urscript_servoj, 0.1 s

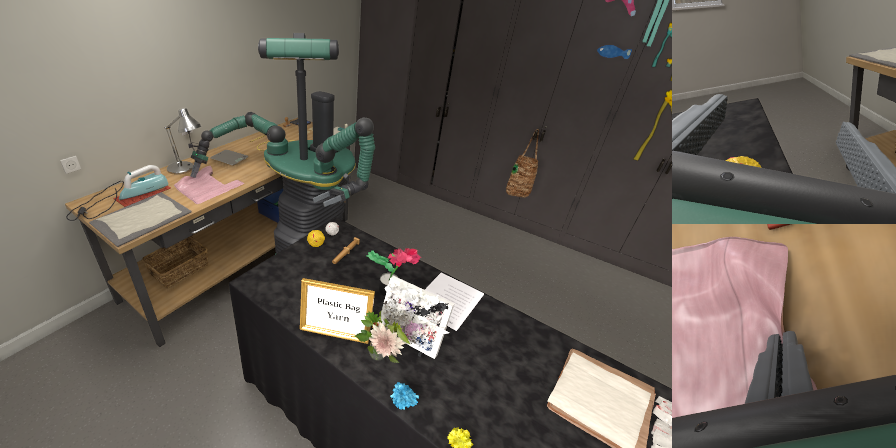R joints 109 88 82 101 96 -47 -10, 442 -579 75, 57 0 -82, 0 -100 -1, 2. L joints 96 43 4 141 69 80 -21, 297 368 193, 95 -30 -11, -32 -89 -31, 110. Torso joints 587. Base. Camera 1597 1534 1266, -64 -52 -57, -64 77 1
servoj([1.8956, 1.5408, 1.4283, 1.7624, 1.6817, -0.8278, -0.1772]) # right
rq_move(249) # right
servoj([1.6833, 0.7559, 0.0671, 2.4635, 1.2082, 1.3896, -0.3724]) # left
rq_move(0) # left
set_torso([0.587])
set_base([0.000, 0.000, 0.0000])

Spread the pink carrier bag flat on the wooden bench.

servoj([1.8792, 1.5495, 1.4241, 1.7308, 1.6819, -0.8243, -0.1925]) # right
rq_move(254) # right
set_base([0.000, 0.000, -0.0001])
